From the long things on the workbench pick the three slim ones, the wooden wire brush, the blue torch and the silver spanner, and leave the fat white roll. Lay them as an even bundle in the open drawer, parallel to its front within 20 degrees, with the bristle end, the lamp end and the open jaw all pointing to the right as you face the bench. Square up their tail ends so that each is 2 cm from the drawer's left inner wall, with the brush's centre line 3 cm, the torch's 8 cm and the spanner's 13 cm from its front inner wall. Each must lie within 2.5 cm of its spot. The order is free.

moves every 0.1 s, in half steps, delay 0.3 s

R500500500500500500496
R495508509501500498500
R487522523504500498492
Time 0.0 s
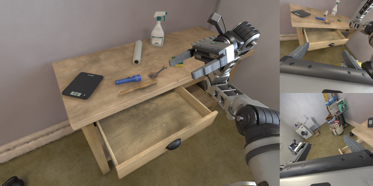C545 R529566338412529462471531591110e589618382 L508607256505539592600491499110e527641165

R476540542506500497500
R469554558510500494491
R462564570514500492500
R459570576515500490492
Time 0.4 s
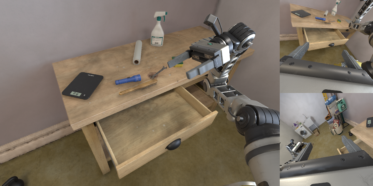C545 R527570341412530463471530591098e588620381 L508607256505539592600490499110e527641165

R457572579515502490500
R459572580515502490491
R459572580517500491500
R459572580517500491491
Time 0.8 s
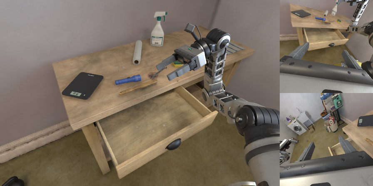C545 R519584356415539465472523593081e589630377 L508607256505539592600490499110e527641165

R457570579515502490500
R456568581515502490491
R458568582517502491500
R458568582517502491500
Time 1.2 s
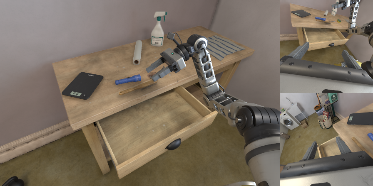C545 R510599373418548470474514595063e590634374 L508607256505539592600491499110e527641165

R458568582517502491500
R457566583517500491500
R455564582516500493500
R454562584516502493497
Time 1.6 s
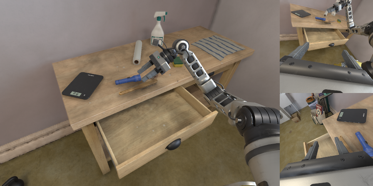C545 R501615391422557476475505597054e591632376 L508607256505539592600491499110e527641165

R454560584516502493497
R455558587517502491500
R458552584516502493500
R461544579513502494500
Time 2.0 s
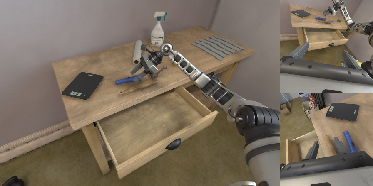C545 R491629408426565483474496596051e587625379 L508607256505539592600491499110e527641165

R465534565509502496500
R472520549506502497500
R483508529
R493498512502502501500
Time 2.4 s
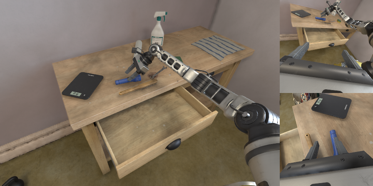C545 R483641425430571489473488596051e574618381 L508607256505539592600491499110e527641165

hold
hold
R499498502
hold
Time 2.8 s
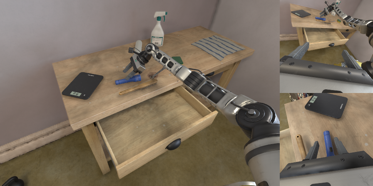C545 R480643430431571491474486596051e564614380 L508607256505539592600491499110e527641165

R497504501
R491520499
R484534500
R481540501
R483538502
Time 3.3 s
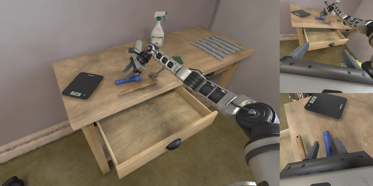C545 R480644430430571491474486596051e564614380 L508607256505539592600490499110e527641165

R486532501
R490526501
R493518500
R495510501
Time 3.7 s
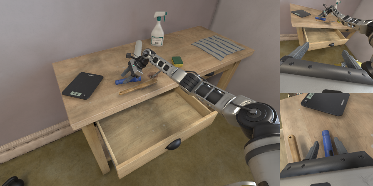C545 R476652430430571491474486596051e559615378 L508607256505539592600490499110e527641165

hold
hold
R500500500500500500460
R500500500500500500460
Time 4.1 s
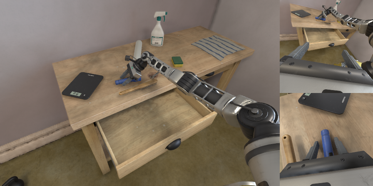C545 R475655431430571491474486596051e555614377 L508607256505539592600491499110e527641165

R500500500500500500467
hold
hold
R501490498
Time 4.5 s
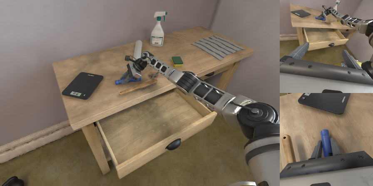C545 R475655431430571491474486596028e555614377 L508607256505539592600490499110e527641165

R501476498
R501458498
R505446496
R507446495
R507456492
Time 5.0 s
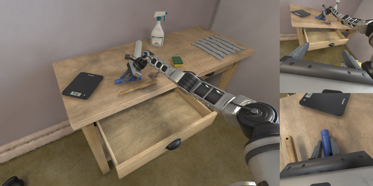C545 R475652430430571491474486596028e556614377 L508607256505540592600490499110e527641165

R504472493
R502488497
hold
hold
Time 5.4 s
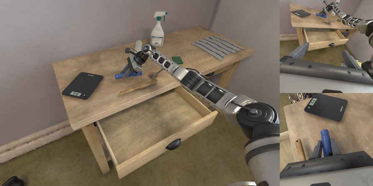C545 R476642429430571492474486596028e560613379 L508607256505539592600490499110e527641165

R501498498e499506497
R501492482e514518499
R501488462501498498500
R505484436501496498500
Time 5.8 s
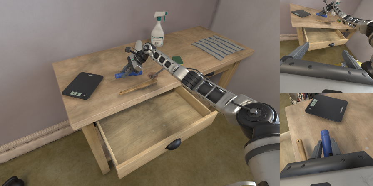C545 R476642429430571491474486596028e561613379 L508607256505539592600490499110e527641165

R508482414500494500500
R508484398500492500500
R506486393500492500500e551522499
R507490391500492500500
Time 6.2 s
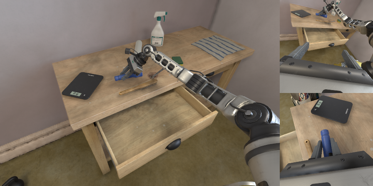C545 R477639419431572491473486595028e567618380 L508607256505539592600490499110e527641165

R507494391497490501500
R507496391497490501500
R507498391500492500500
R506500393500492500500e509518492
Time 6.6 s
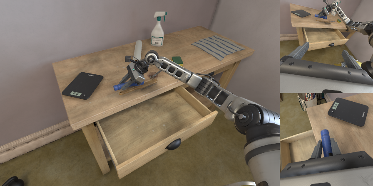C545 R478637396431571487468485594028e579622380 L508607256505539592600490499110e527641165

R506502393500492500500e503520490
R508512394500492500500e501520491
R507522396500492500500e500524488
R506538402498492499500
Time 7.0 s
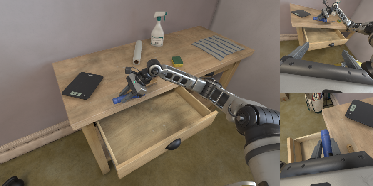C545 R479637373432571483462486592028e583625379 L508607256505539592600490499110e527641165

R505552411498492499500
R507572428500492500500
R505586447500492500500
R504596470500492500500
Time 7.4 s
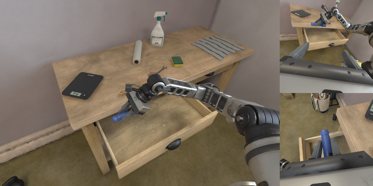C545 R481643351433571479457486589028e583630377 L508607256505539592600490499110e527641165

R501600487500494500500
R502596497501496498500
R502588501501498498500
R502578501
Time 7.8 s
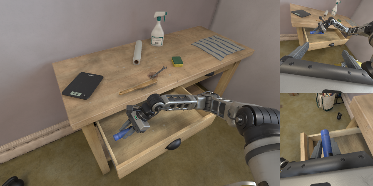C545 R481663341434571475452486587028e586638371 L508607256505539592600490499110e527641165

R500570500
R499560502
R501552503
R501542503
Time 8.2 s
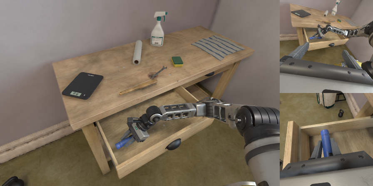C545 R481681341435571474451486586028e589644367 L508607256505540592600490499110e527641165

R501532503
R499522502
R499516502500500500510
R499508502500500500508
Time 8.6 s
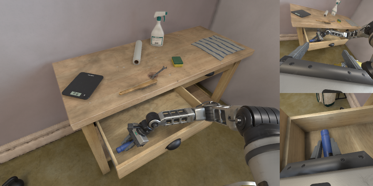C545 R481692341435571474451486586028e589647364 L508607256505539592600490499110e527641165

hold
hold
hold
hold
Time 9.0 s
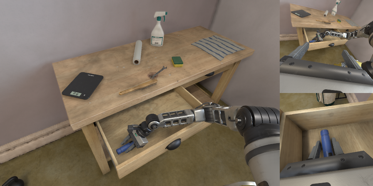C545 R481695342435571474451486586036e589648363 L508607256505539592600491499110e527641165

R501480498
R501458498
R500436500
R500418500500500500493e496482519
R499404502498500496500
R499400502495500493500
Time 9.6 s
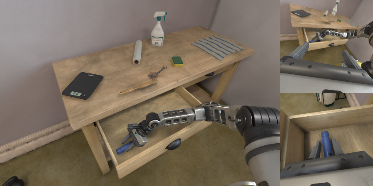C545 R481691341435571474451486586036e589647364 L508607256505539592600490499110e527641165

R499398506496500491500
R501398510495498488500
R502402524494498487500
R504410541494500487500
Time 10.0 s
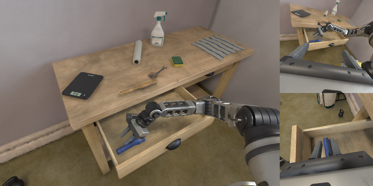C545 R481671342436572473451489586029e586641369 L508607256505539592600490499110e527641165

R507424560495500488500
R512436576495500488500e489462519
R514454589494500487500
R514470596493500489500
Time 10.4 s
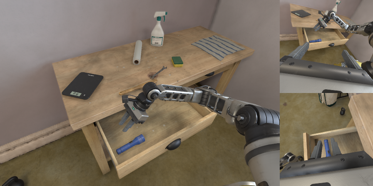C545 R482650347443577470450497587029e580632376 L508607256505539592600490499110e527641165

R514484600494500490500
R516492601495500488500
R516496601496500486500
R515498603495500488500
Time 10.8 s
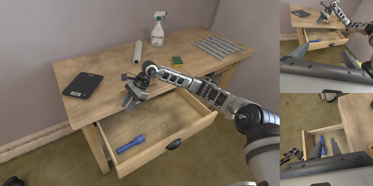C545 R485639365450580467450505586029e578623380 L508607256505539592600490499110e527641165

R516502604495500488500
R516504601495500488500
R513508590497500489500
R511512578498500492500
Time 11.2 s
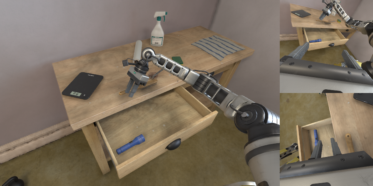C545 R488638387458583463450513586029e574617382 L508607256505539592600490499110e527641165

R507514560500500493500
R504512541
R501508522
hold
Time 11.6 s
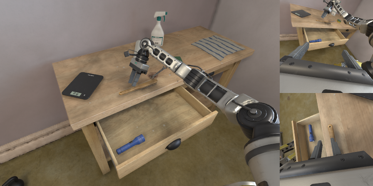C545 R491639407464584459451520585029e562610381 L508607256505539592600491499110e527641165

hold
hold
R496518495
R490536490
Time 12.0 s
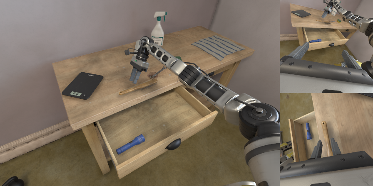C545 R492641412465585459451521585029e556605379 L508607256505539592600491499110e527641165

R489546487
R492544486
R494536487
R494528490
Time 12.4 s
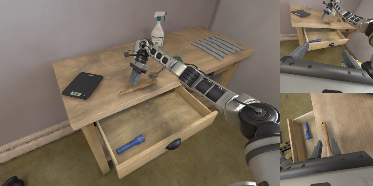C545 R491645411465585460452520585029e557608379 L508607256505539592600491499110e527641165

R495520493
R498514496
hold
hold
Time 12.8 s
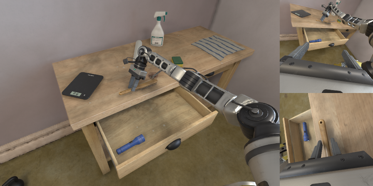C545 R489652408465585460451520585029e558612379 L508607256505539592600490499110e527641165

R500500500500502500471
hold
R502500501
hold
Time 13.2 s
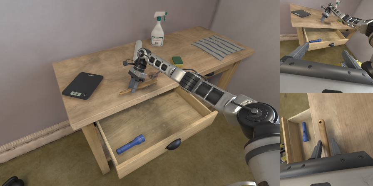C545 R489654408465585460451520585029e558613378 L508607256505539592600490499110e527641165

R500498500
R500486500
R501470498
R505452496
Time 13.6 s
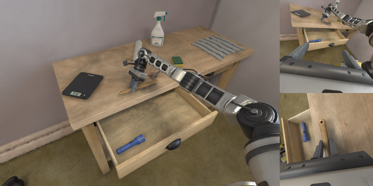C545 R489654408465585460452520585020e559613379 L508607256505539592600490499110e527641165

R506444494
R506450494e498492503
R506464494e498496503
R503482495
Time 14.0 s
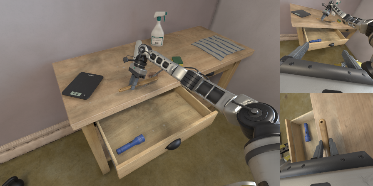C545 R490647407465585460452520585020e560612379 L508607256505539592600490499110e527641165

hold
hold
hold
R501500482
